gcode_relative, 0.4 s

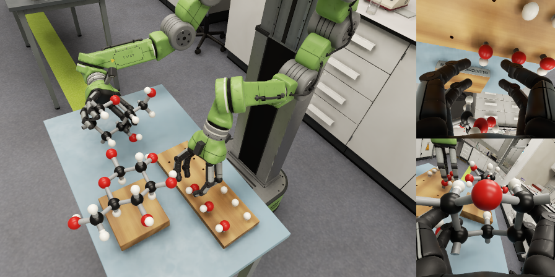R 594 -9 144, 20 97 -11, 85 -12 52, 92, tips 16 -55 146, 18 53 145, -18 54 145, -18 -48 146. L 506 239 85, 42 6 -91, -17 99 -1, 45, tips 19 30 146, 18 -31 147, -18 -31 146, -18 31 147. Base. Camera 781 573 716, -47 -50 -73, -78 62 8

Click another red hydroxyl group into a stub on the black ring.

T1 G91 G1 X-0.3 Y0.0 Z0.2 A0.0 B0.0 C0.0 S77.8
T2 G91 G1 X0.4 Y-0.1 Z-7.7 A0.2 B0.3 C0.0 S44.1
T2 M100 (thumb) 0.0 -1.2 0.7
T2 M100 (index) 0.0 2.0 0.0
T2 M100 (middle) 0.0 1.2 0.5
T2 M100 (ring) 0.0 -1.2 0.1
